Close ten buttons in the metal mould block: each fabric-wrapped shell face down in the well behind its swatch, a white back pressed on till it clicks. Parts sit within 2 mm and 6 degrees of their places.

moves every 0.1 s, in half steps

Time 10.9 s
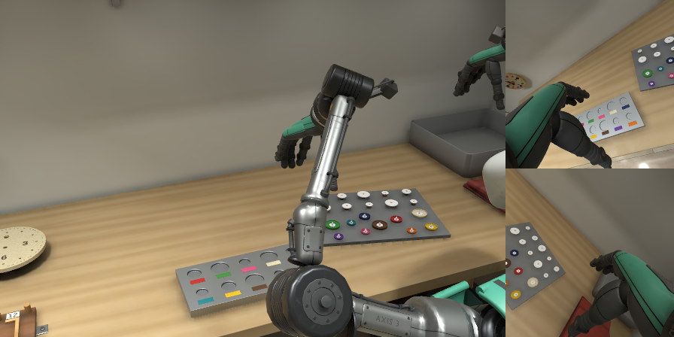C526 R629602547501600500453500588096t515488623i521606624m504606625r487607622l472604602e705607513 L525611475500600499548499412096t515512623i521394624m504394625r487393622l472396602e515619394

hold
Rm500498500
Ri498500500m500481499r500489501l500498501
Ri496500500m500456485r500458494l502476507
Ri495500500m502446462r502437467l506446496
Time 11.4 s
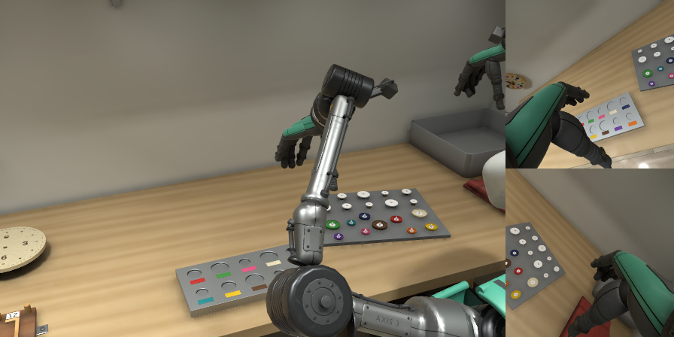C526 R629602547501600500453500588085t515488623i518605624m504571616r487575619l473588608e705607513 L525611475500600499548499412096t515512623i521394624m504394625r487393622l472396602e515619394

Rm502461457r503451448l507440468
Ri498500500m502484470l505463455
Rl501490466
Rm500499494l500500486
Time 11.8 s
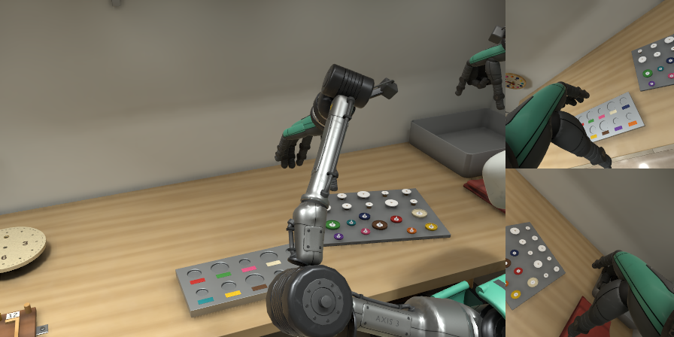C526 R629602547501600500453500588072t515488623i515605624m506544578r490539571l479538564e705607513 L525611475500600499548499412096t515512623i521394624m504394625r487393622l472396602e515619394

Ri500499500m500500496r500501495l500501494
Rt500506501i500494501m500500497
Rt500511501i500489501
Rt500512501i500486498
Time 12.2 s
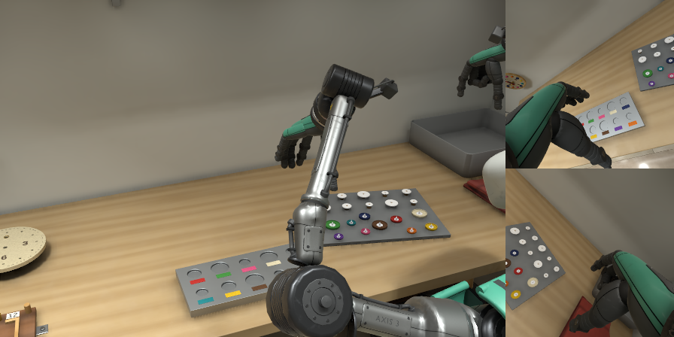C526 R629602547501600500453500588062t515494624i515598625m506544575r490540566l479539560e705607513 L525611475500600499548499412096t515512623i521394624m504394625r487393622l472396602e515619394

Rt500511499i500486492
Rt500511493i500487484
Rt500513485i500490486
Rt500510484i500497492
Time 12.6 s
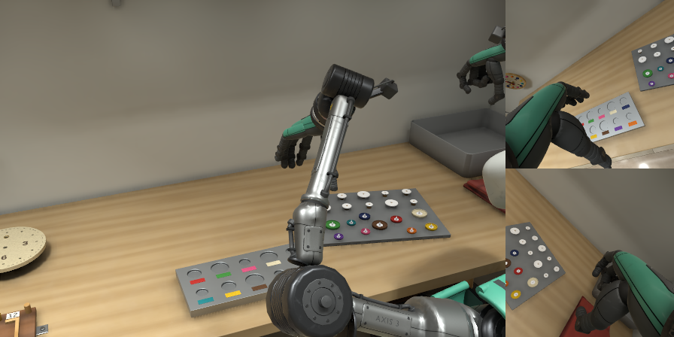C526 R629602547501600500453500588033t516513614i516578609m506544574r490540566l479539560e705607513 L525611475500600499548499412096t515512623i521394624m504394625r487393622l472396602e515619394

Rt500503491i501499497
Rt499500499i500500499
Rt500505500i501494498m500500498r500500498l500501499
Rt501502498i500499500m500499500r500499500l501500500
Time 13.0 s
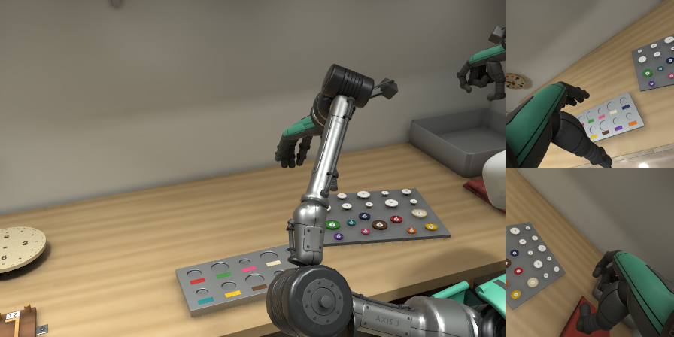C526 R629602547501600500453500588028t515517609i516575607m506544573r490540565l478539559e705607513 L525611475500600499548499412096t515512623i521394624m504394625r487393622l472396602e515619394

Rt501504498i501497499m500500499r500500499l500500499
Rt500499499i499503501m500500501r500500501l500500501
hold
hold
R502490497e495500506 L502490497e497502510
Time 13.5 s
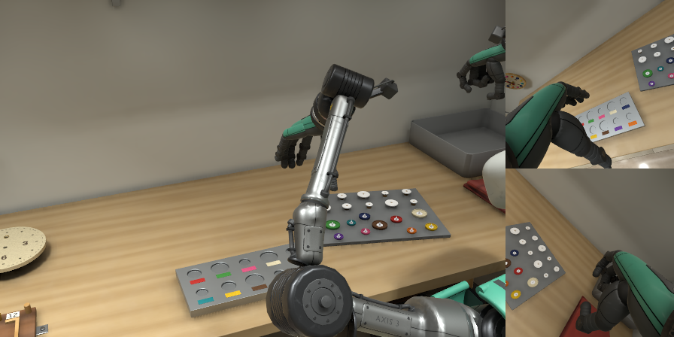C526 R629602547501600500453500588029t516517607i516578608m506544574r490540566l478539560e705607513 L525611475500600499548499412096t515512623i521394624m504394625r487393622l472396602e515619394

R503472492502500501500e489496512 L504472495502500501500e491500526
R503454492l500500499e485482511 L504456495e492490534
R504448495e482470507 L504448495e496482536
R501452498e485466504 L500452497500500500500e500480534
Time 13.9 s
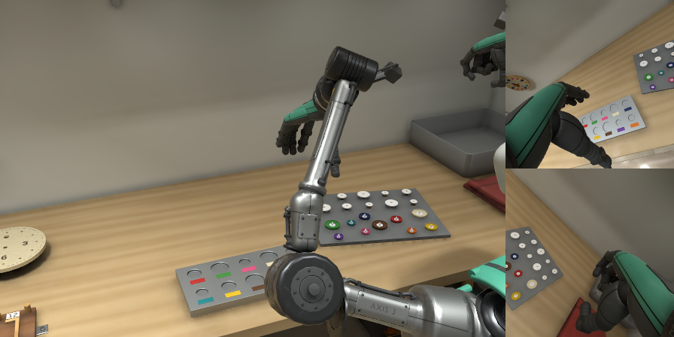C526 R630593545500600501453499588029t516517607i516578608m506544574r490540566l478539559e701603515 L526602474500600500548501413096t515512623i521394624m504394625r487393622l472396602e514617401

R498462503e490468500 L498462503e502480524
R496480509498500499500e494478501 L495478506498500499500e503480510
R496498509e494496505 L497496508
R496504505e492506507 L498504506
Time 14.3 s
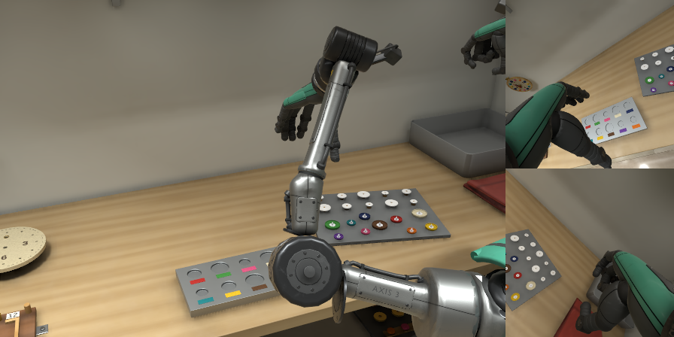C526 R629587546500600500453500588029t516517607i516578608m506544574r490540566l478539559e700598515 L525596474500600500548500413096t515512623i521394624m504394625r487393622l472396602e515613404

Re495506504
hold
hold
B500501500
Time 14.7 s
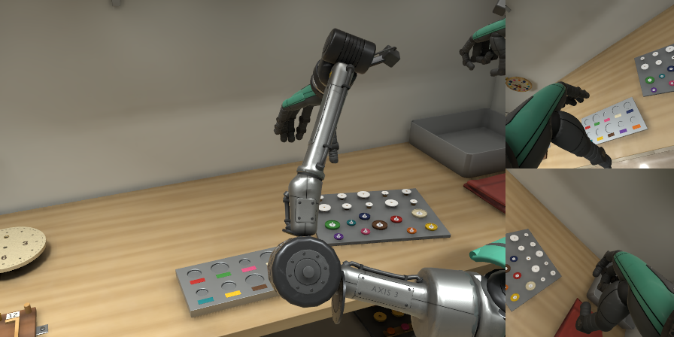C526 R629588547500600500453500588029t516517607i516578608m506544574r490540566l478539559e699599516 L525597475500600500548500413096t515512623i521394624m504394625r487393622l472396602e514613404

B501507502
B504519505
B506533509
B508544512
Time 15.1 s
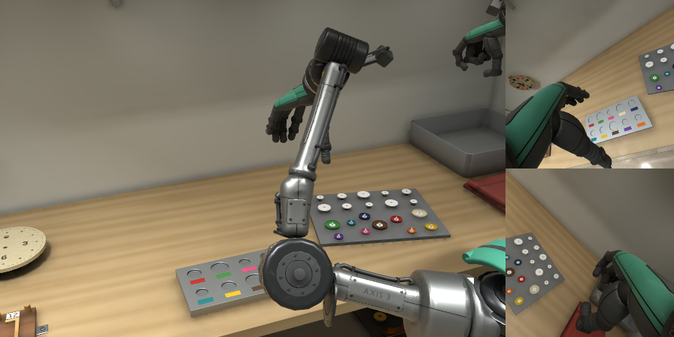C526 R621588545500600500452500588029t516517607i516578608m506544574r490540566l478539559e690599514 L519597471500600500550500413096t515512623i521394624m504394625r487393622l472396602e507613400

B510553514
B511559515
B511561516
B510559515
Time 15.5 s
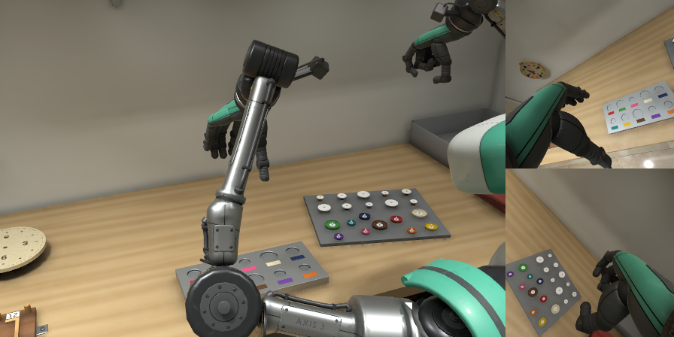C526 R589588535500600500448500585029t516517607i516578608m506544574r490540566l478539559e662599508 L490597457500600500554500416096t515512623i521394624m504394625r487393622l472396602e484613386

B510554514
B509546513
B507536510
B504524506
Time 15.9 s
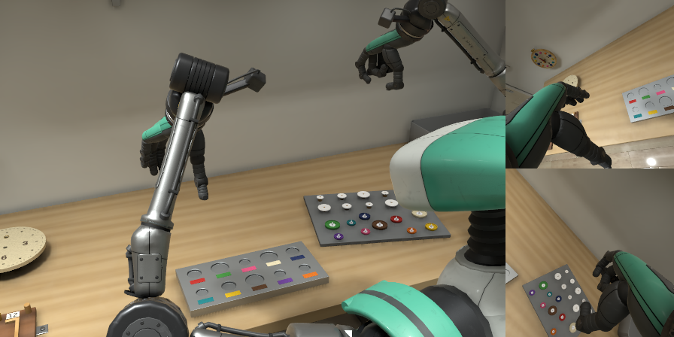C526 R564588526501600500445500583029t516517607i516578608m506544574r490540566l478539559e638599502 L468598444501600500557500418096t515512623i521394624m504394625r487393622l472396602e465613373

B502511503
L511494502499500501500
hold
hold
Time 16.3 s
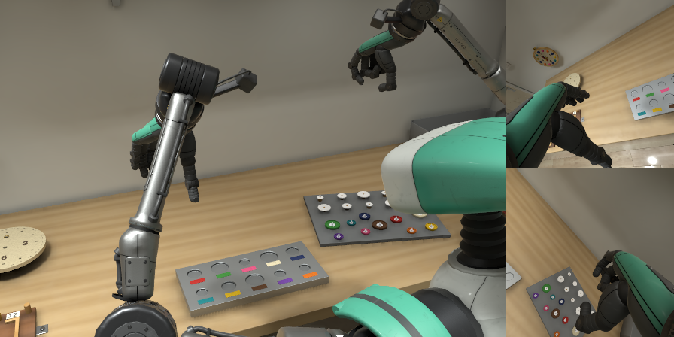C526 R562588525500600500444500583029t516517607i516578608m506544574r490540566l478539559e635599501 L467597443500600500557499418096t515512623i521394624m504394625r487393622l472396602e463613372

hold
hold
hold
hold
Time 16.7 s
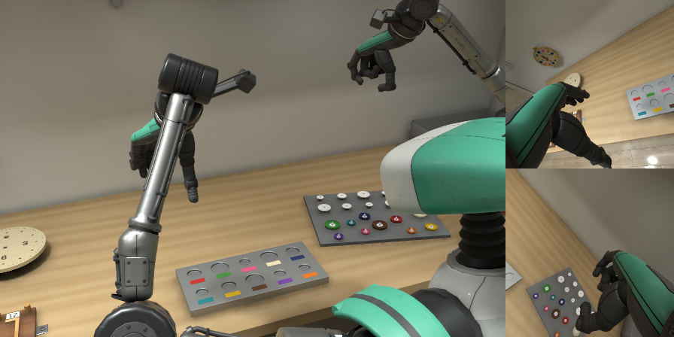C526 R561588525500600500444500583029t516517607i516578608m506544574r490540566l478539559e635599501 L466597443500600500557499418096t515512623i521394624m504394625r487393622l472396602e463613372

hold
hold
E499501
E484508
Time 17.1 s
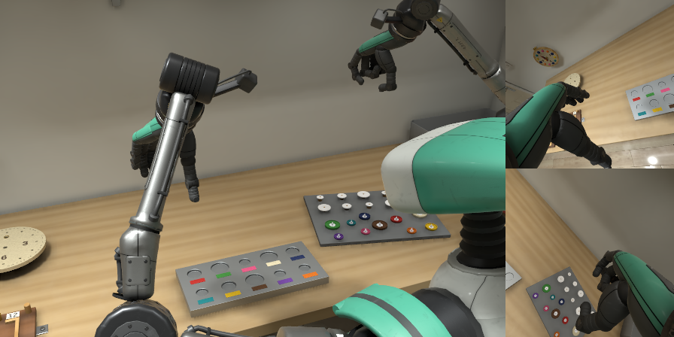C526 R562588525500600500444500583029t516517607i516578608m506544574r490540566l478539559e635599501 L466597443500600500557499418096t515512623i521394624m504394625r487393622l472396602e463613372

E457522
E430535
E419541
E430536
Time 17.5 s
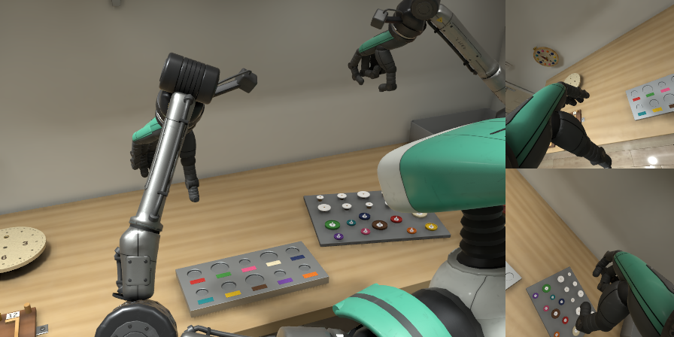C526 R562588525500600500444500583029t516517607i516578608m506544574r490540566l478539559e635599501 L466597443500600500557499418096t515512623i521394624m504394625r487393622l472396602e463613372

hold
hold
hold
hold
